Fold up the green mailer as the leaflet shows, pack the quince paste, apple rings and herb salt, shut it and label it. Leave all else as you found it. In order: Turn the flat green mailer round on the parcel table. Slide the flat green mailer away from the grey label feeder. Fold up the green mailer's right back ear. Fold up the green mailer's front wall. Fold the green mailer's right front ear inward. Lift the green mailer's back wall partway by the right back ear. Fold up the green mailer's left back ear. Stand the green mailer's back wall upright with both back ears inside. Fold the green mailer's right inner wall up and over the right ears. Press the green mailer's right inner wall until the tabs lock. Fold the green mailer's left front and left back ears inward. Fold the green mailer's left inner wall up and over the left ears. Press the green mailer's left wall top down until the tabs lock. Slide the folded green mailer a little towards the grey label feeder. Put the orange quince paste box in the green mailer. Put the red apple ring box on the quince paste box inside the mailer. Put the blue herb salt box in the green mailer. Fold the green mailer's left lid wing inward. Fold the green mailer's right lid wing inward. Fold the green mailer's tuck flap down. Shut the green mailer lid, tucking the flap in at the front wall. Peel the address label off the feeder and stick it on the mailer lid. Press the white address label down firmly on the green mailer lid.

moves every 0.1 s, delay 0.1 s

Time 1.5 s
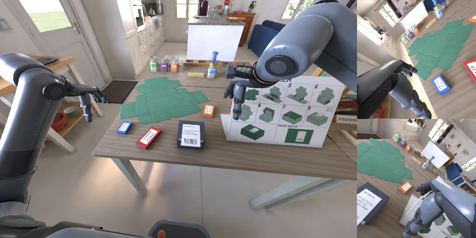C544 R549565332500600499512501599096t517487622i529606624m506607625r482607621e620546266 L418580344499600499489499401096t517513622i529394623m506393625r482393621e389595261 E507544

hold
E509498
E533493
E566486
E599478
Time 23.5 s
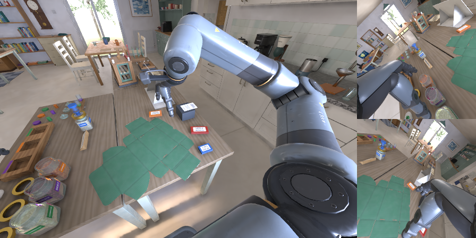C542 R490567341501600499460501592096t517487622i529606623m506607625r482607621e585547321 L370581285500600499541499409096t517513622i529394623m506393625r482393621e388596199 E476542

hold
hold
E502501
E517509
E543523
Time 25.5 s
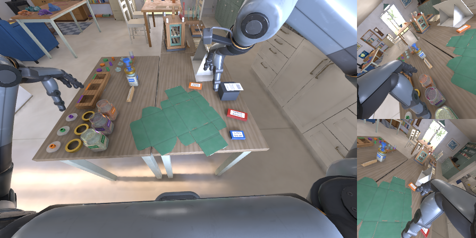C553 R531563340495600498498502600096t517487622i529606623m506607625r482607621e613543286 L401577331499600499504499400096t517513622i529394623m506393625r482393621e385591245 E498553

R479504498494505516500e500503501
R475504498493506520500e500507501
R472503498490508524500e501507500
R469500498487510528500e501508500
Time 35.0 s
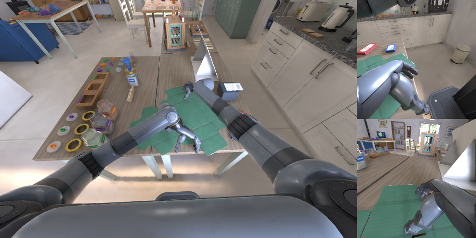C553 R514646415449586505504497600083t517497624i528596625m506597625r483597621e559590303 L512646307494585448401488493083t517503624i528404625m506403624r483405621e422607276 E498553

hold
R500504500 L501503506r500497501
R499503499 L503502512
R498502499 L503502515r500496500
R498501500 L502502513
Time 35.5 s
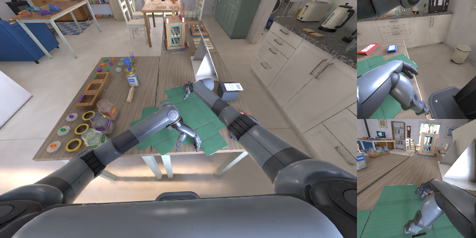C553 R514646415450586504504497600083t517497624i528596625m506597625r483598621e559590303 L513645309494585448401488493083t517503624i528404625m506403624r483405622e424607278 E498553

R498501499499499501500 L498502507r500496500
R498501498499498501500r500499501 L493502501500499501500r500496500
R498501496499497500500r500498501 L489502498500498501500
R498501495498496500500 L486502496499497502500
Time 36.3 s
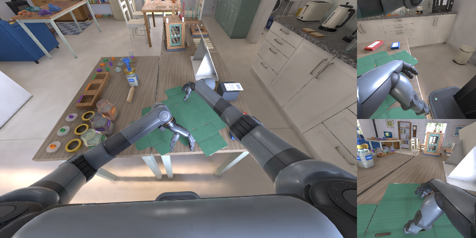C553 R513646411449586498495499600083t517497624i528596625m506597625r483598621e561590302 L504645308497585447402488487083t517503624i528404625m506403624r483400620e417607273 E498553

R501501490497493500500r500496501 L474501492500495501500r500504501e481501480
R503501490497493500500 L473501492500495501500r500504501e481500479
R505501489497493500500 L473501492499495501500
R507501487497493500500 L473501493499495501500
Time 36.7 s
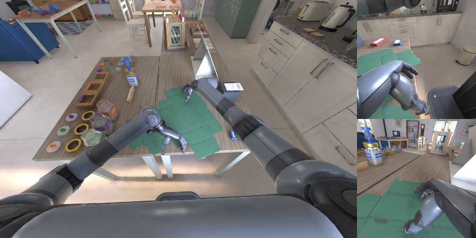C553 R514645407450586491485501599083t517497624i528596625m506597625r483597621e563590302 L493645305500585447403488480083t517503624i528404625m506403624r483404621e409607265 E498553

R512501485497493500500 L473501493499495501500
R517502484498492500500r500496500e520502494 L474501493499494501500
R522502484498492500500 L478501494499494501500
R523502484497493500500 L483501496499496501500
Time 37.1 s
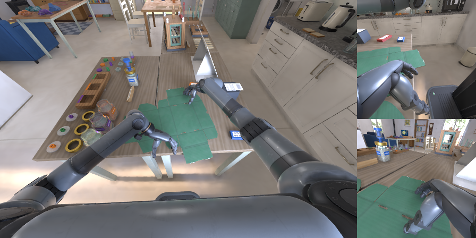C553 R521645400452586484472503596083t517497624i528596625m506597625r483596621e573592299 L482645301505585447405488471083t517503624i528404625m506403624r483405621e399605254 E498553

R521502487497495500500 L488501498499497501500r500500501
R517502490498496500500 L491501499500497501500
R510502494498498500500 L495502500r500499500
hold
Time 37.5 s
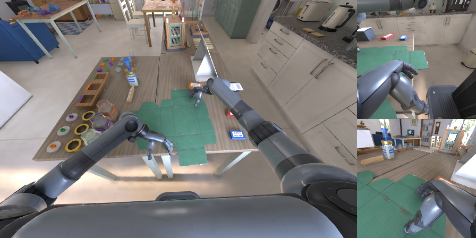C553 R527645396453586480467504594083t517497624i528596625m506597625r483596621e578593296 L478645301507585448406488468083t517503624i528404625m506403624r483404622e397603250 E498553

Rr500497501 L498502501
hold
R500501500
R501497501 L500502499
R502494505 L501502497
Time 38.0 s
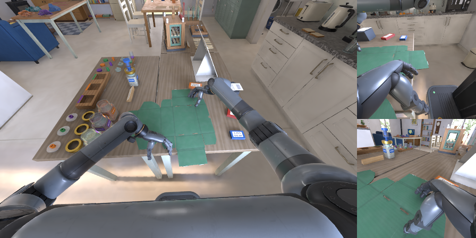C553 R528645396453586479467505594083t517497624i528596625m506597625r483597621e578593296 L478645301507585448406488468083t517503624i528404625m506403624r483404621e397603250 E498553

R503495514 L505502495r500499500
R504499519r500502500 L510501495
R503505515 L515501498
R501509507 L517501501
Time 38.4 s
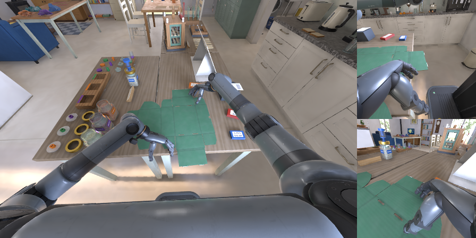C553 R529644402453586478467506594083t517497624i528596625m506597625r483596622e571586302 L482645299507585448406487467083t517503624i528404625m506403624r483405621e398604251 E498553

R500507501 L515502502
R500506496r500503499 L512502502r500497500
R498506494 L509502505
R495505492 L506502506
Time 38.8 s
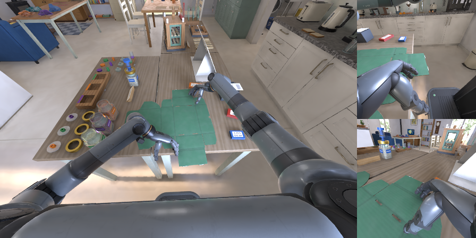C553 R529645402453586480467504594083t517497624i528596625m506597625r483598620e571588302 L487646300507585448406487468083t517503624i528404625m506403624r483405621e401606254 E498553

R495504493 L503502504r500496499
L501502502
Rr500497501 Lr499495499
Lr500495500
R500504498r500496502
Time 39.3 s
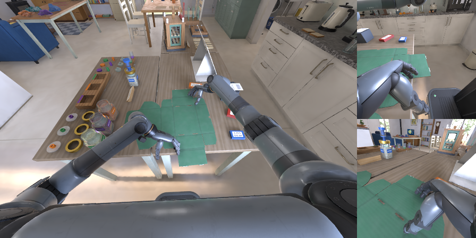C553 R528645400453586480467504594083t517497624i528596625m506597625r483599620e573589300 L488646301507585448406487468083t517503624i528404625m506403624r483404621e402606255 E498553

R501502493 Lr500495500
R503501488
R505501489r500495501 L498502501
R507501493498499500500 L495502501499499501500r500495499
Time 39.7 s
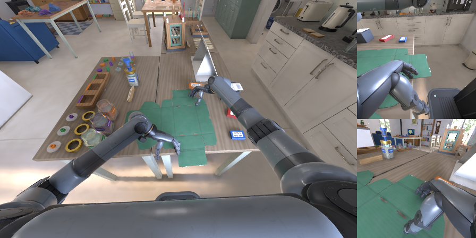C553 R529645397453586479467505594083t517497624i528596625m506597625r483598621e576591298 L488645301507585448406488468083t517503624i528404625m506403624r483404621e402606255 E498553

R509501493498498500500 L491502501499498501500
R512502491499497500500r500495500 L488502501499498501500
R515502488499497500500 L486502501499497501500r500499500
R517501485498496500500r501493500 L484502502499497501500r500500501
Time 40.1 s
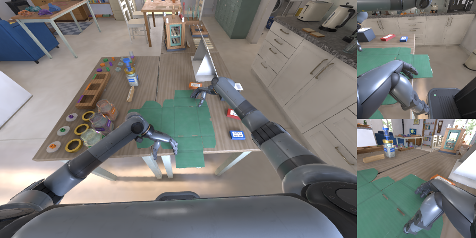C553 R534645393454586477464505593083t517497624i528596625m506597625r483599621e581593294 L483645301508585447407488465083t517503624i528404625m506403624r483400620e399605252 E498553

R518501483498496500500 L482502503500497501500r500501501
R519501482498496500500r501492501 L480502505500496501500
R520501481498495499500r500498501 L480502505499496501500r500502500
R520501479498495499500 L480502505499496502500r500502500
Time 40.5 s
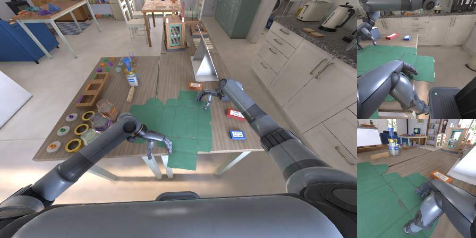C553 R542645385456586473458507590083t517497624i528596625m506597625r483595621e588594289 L476645302511585448409488461083t517503624i528404625m506403624r483401621e395603248 E498553

R519501478499495500500e521500485 L480503506499495502500r500502500
R518502477498495500500r500498500 L481503506499495501500r500502501
R517501476498495500500 L481502507499496501500
R515501476498495499500r500499500 L481503507499496501500
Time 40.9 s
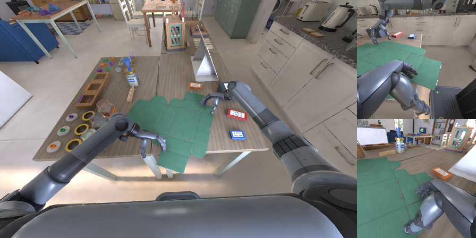C553 R550645375459586469452508587083t517497624i528596625m506597625r483595621e597595282 L468645305514585449411488456083t517503624i528404625m506403624r483403621e392601245 E498553

R512501476498494499500 L482503508499495502500r500501500
R511501477498494500500 L483503508499495502500
R508502480498496500500 L485503506499496501500
R506502484498497500500 L488503505499497501500
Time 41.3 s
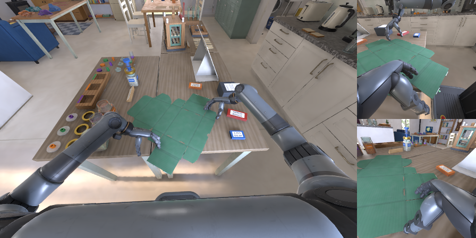C553 R555645366462586465445509583083t517497624i528596625m506597625r483597621e602595276 L462645308517585450413489451083t517503624i528404625m506403624r483404621e390599243 E498553

R503502491 L492503504
R501502497499499499500 Lr500499501
L498503501498499502500
hold
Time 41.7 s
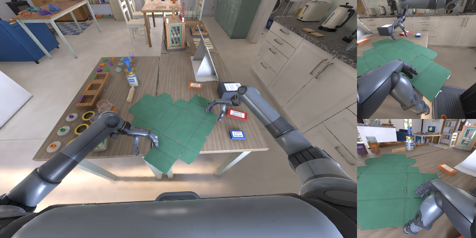C553 R556645363463586464444510582083t517497624i528596625m506597625r483597621e604595274 L461645308517585450414489450083t517503624i528404625m506403624r483404621e390599243 E498553

hold
R501502496499499500500 L495504502499499501500
R502502491498498500500 L492504503499498501500r500498500
R503502486498497500500 L489504505498497502500
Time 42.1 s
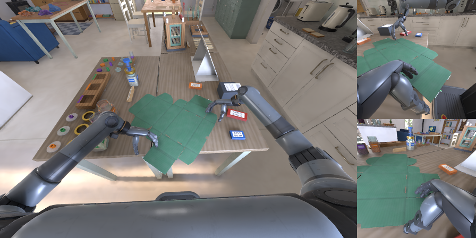C553 R556645362463586464442510581083t517497624i528596625m506597625r483597621e604595273 L459645309518585451414489450083t517503624i528404625m506403624r483404621e390598243 E498553

R504502481498496499500 L486504507498496502500
R504502476498494499500 L484504509498495501500
R503502473498493499500 L483504510498494501500
R501502472498493499500 L483504511498494502500
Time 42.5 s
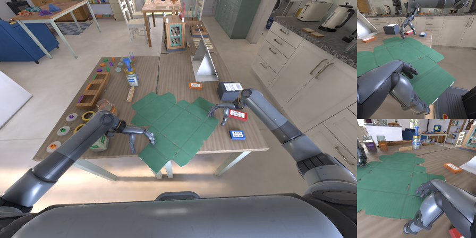C553 R558644353467586461437511577083t517497624i528596625m506597625r483597621e607595269 L455645312520585451417489445083t517503624i528404625m506403624r483403621e389597243 E498553

R499502472497493499500 L484504512498494502500
R498502472498493500500r500498501 L484504513499494501500
R496502472498492500500 L484504513499494501500
R495502472498492500500 L485504513498493501500
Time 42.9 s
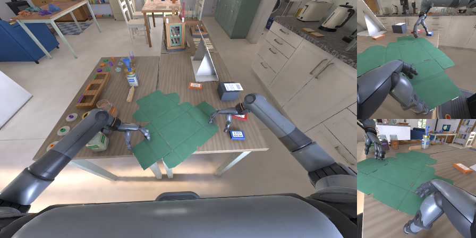C553 R558644340472586457429512570083t517497624i528596625m506597625r483595621e612594260 L448645317525585453422489438083t517503624i528404625m506403624r483404621e388597243 E498553

R494503473498492500500 L486503514498493501500
R493503473498492500500 L487503514498493502500r500498499
R492503473498492500500r500500501 L488503514498493502500r500497499
R491503473498492500500 L489503515499493501500
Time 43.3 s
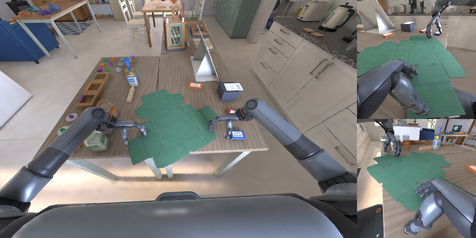C553 R556644329477586454422512561083t517497624i528596625m506597625r483596621e615593254 L443645323528585455429488431083t517503624i528404625m506403624r483404621e388596244 E498553

R491503474498491499500 L490503516499493501500
R490504474498490499500r500501500 L493503516499492501500
R491504474498490500500 L496503517499491500500
R493504474498488500500 L500502518499490500500
